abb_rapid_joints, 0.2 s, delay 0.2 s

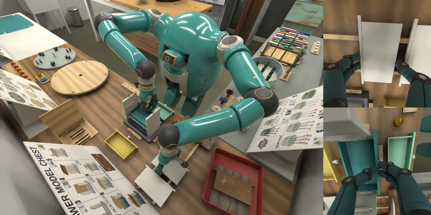R joints 114 27 -90 93 -76 76 87, 402 64 100, -1 -1 -100, -100 1 1, 1, tips 0 -9 145, 12 9 147, -12 9 146. L joints 87 64 -81 84 -86 78 39, 528 290 28, -3 1 -100, 100 1 -3, 74, tips 0 47 146, 12 -44 147, -12 -44 146. Torso joints 468. Base. Camera 728 418 668, -50 -42 -76, -66 75 1
T_ROB_R: MoveAbsJ [113.8,27.2,-89.6,92.9,-76.2,75.6,86.8], vmax, fine, tool0;
T_ROB_R: g_MoveTo 0.6;
T_ROB_R: Set_thumb [0.0,-8.6,145.0];
T_ROB_R: Set_index [11.5,8.9,146.5];
T_ROB_R: Set_middle [-11.5,9.3,146.1];
T_ROB_L: MoveAbsJ [87.0,64.2,-81.3,84.4,-85.7,77.8,39.0], vmax, fine, tool0;
T_ROB_L: g_MoveTo 74.0;
T_ROB_L: Set_thumb [0.0,47.4,145.5];
T_ROB_L: Set_index [11.5,-43.8,146.5];
T_ROB_L: Set_middle [-11.5,-43.7,146.4];
Set_torso [467.9];
Set_base [0.0,0.0,0.0];

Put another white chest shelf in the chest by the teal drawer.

T_ROB_R: MoveAbsJ [113.9,27.0,-89.8,92.1,-76.6,75.7,86.4], vmax, fine, tool0;
T_ROB_R: g_MoveTo 0.0;
T_ROB_R: Set_thumb [0.0,6.1,137.3];
T_ROB_R: Set_index [11.5,-2.8,141.4];
T_ROB_R: Set_middle [-11.5,-1.2,141.8];
T_ROB_L: MoveAbsJ [87.0,64.1,-81.3,84.3,-85.6,77.8,38.9], vmax, fine, tool0;
T_ROB_L: g_MoveTo 59.0;
T_ROB_L: Set_thumb [0.0,35.2,144.7];
T_ROB_L: Set_index [11.5,-33.7,145.8];
T_ROB_L: Set_middle [-11.5,-33.6,145.8];
